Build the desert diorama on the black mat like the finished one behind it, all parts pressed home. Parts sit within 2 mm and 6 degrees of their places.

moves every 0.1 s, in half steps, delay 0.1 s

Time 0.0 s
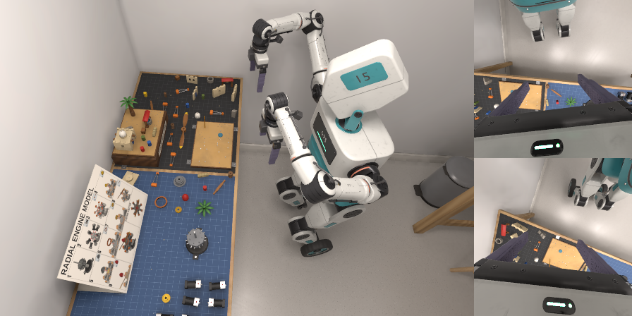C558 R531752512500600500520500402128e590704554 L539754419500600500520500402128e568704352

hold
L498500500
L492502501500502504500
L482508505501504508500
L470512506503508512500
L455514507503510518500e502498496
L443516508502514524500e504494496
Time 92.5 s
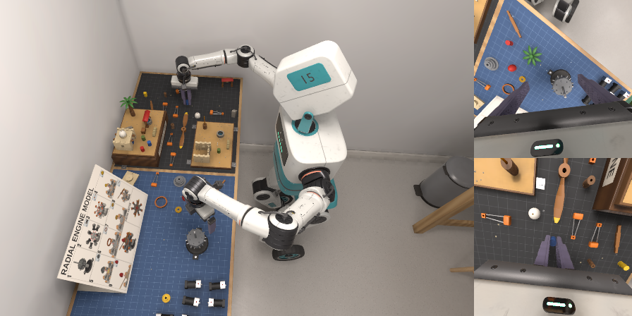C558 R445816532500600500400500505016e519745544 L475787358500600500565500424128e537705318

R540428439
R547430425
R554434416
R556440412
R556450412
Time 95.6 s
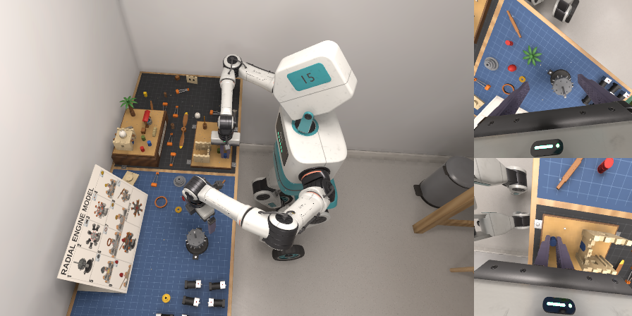C558 R497821451500600500400500505016e503743525 L475787358500600500565500424128e537705318

R500528500
R500534500
R500536502
R500528502
R500512502
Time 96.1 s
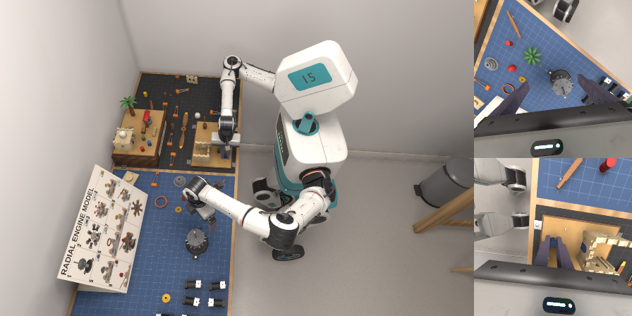C558 R497822450500600500400500505016e503744525 L475787358500600500565500424128e537705318

R500500502
R500496502
hold
R500496502500500500500
hold
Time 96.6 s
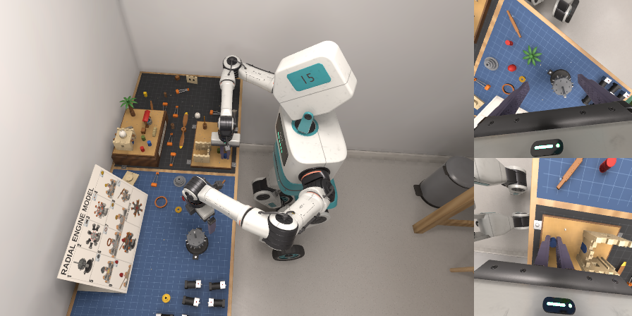C558 R497822450500600500400500505016e503744525 L475787358500600500565500424128e537705318

R500500500
hold
hold
hold
R500500500500500500511
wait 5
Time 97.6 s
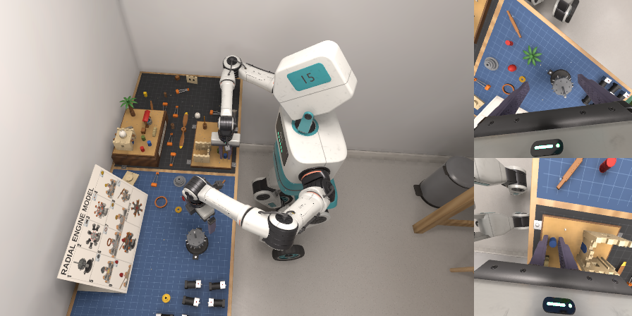C558 R497822450500600500400500505027e503744525 L475787358500600500565500424128e537705318

hold
R500486500
R500470502
R500460502
R500458502
R499464510
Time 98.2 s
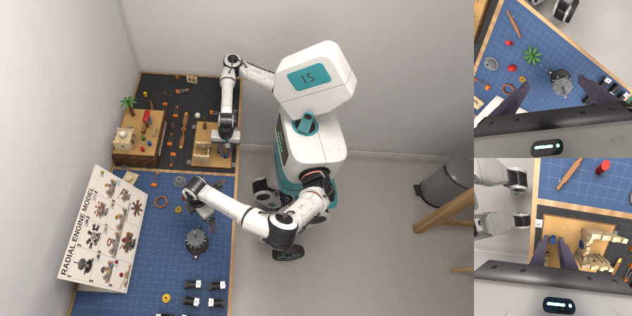C558 R497817451500600500400500505027e504742525 L475787358500600500565500424128e537705318

R500472524
R501482546
R499488568
R500490584
R499494594
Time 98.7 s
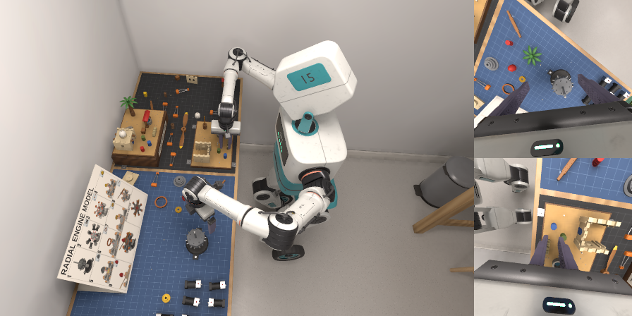C558 R497810463500600500400500505027e514740539 L475787358500600500565500424128e537705318

R499498600
R501500600
R501502598
R499502594
R498502582
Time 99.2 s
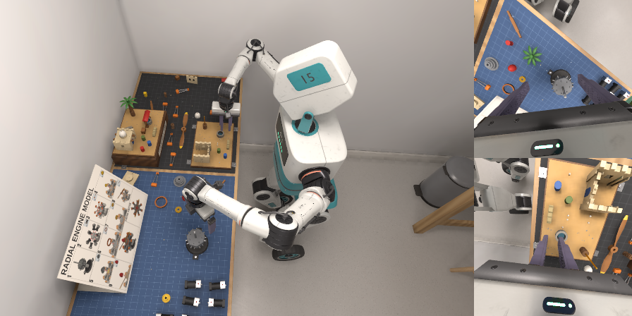C558 R497809487500600499400500505027e532742554 L475787358500600500565500424128e537705318

R499502566
R499502544
R498500526
R499500512
hold
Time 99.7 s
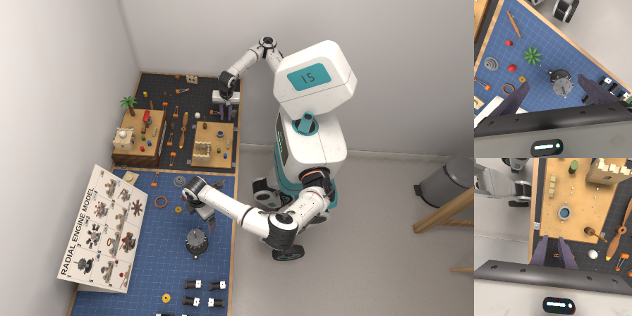C558 R497810502500600499400500505027e545744560 L475787358500600500565500424128e537705318

hold
hold
hold
L503492486500496500500e507510486
R500500500 L504482468500490500500e514520473
L506478442500484500500e523534457
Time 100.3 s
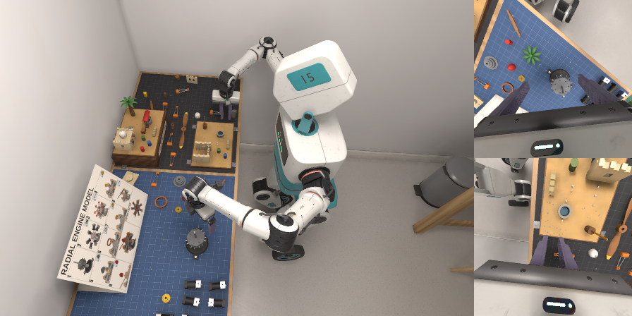C558 R497810503500600500400500505027e545744560 L475785355500600500568500427128e538707315

L507478422500478500500e528544450
L509482404500472500500
L507488394500468500500
L507500394500468500500e535534462
L509512398498470500500e530538466
